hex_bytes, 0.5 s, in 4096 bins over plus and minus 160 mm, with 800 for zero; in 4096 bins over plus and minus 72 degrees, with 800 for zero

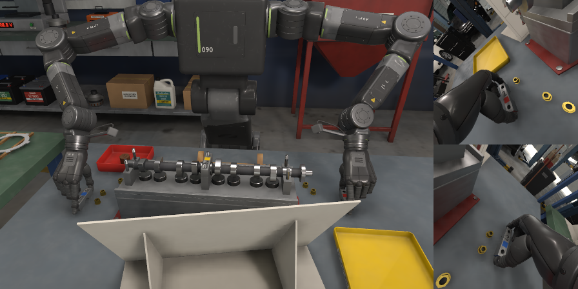R -393 565 690, 0 100 0, -12 0 -99, 53, tips 15 3 125, 15 99 126, 7 44 74, -10 41 66, -21 40 59. L 338 565 661, 0 100 0, 12 0 99, 47, tips 15 -5 124, 15 -91 126, 7 -43 72, -10 -40 64, -22 -39 58. Base. Camera 582, -1 50 86, 100 2 0

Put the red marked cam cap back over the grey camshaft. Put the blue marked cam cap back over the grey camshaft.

800800800800800800A1C80A8E37FE80074B82A8008017BA8008007C180680D7C7800800800800800800AAD8027E480080981D7F68007FE7C38018017C78077FD7D5800800800
